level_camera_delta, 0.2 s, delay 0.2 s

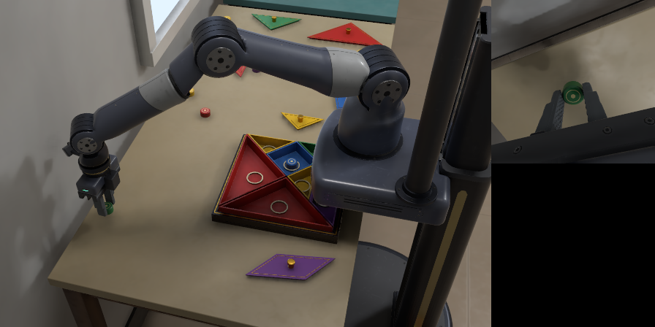R -351 1018 944, -1 100 0, 31 0 95, 29. Base. Camera 1075, -1 68 73, 100 2 0

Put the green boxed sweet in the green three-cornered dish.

R572459460500500500498 B500500500
